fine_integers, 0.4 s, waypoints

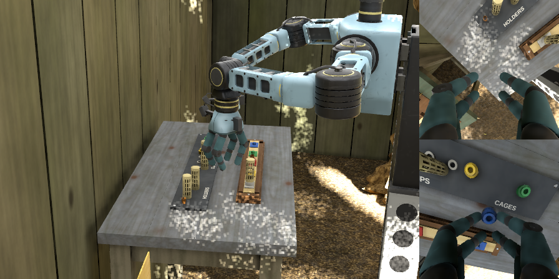R 488 -130 73, 1 0 -100, 50 -87 1, 22, tips 19 -19 130, 19 19 130, -19 12 129, -19 -12 128. L 348 378 178, 0 0 -100, -49 -87 0, 34, tips 19 25 131, 19 -25 131, -19 -25 131, -19 25 131. Base. Camera -30 1675 734, 29 -89 -35, -95 -31 1
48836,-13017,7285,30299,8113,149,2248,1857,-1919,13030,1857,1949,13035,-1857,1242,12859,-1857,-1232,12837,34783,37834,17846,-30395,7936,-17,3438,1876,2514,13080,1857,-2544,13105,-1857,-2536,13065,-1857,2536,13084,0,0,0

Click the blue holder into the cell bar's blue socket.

39196,-15310,6737,30298,8062,-138,748,1857,-1499,12919,1857,1196,12823,-1857,1195,12823,-1857,-1199,12824,34767,37807,17867,-30387,7938,-22,3419,1878,2520,13077,1857,-2553,13099,-1857,-2569,13033,-1857,2570,13052,-11,8,0
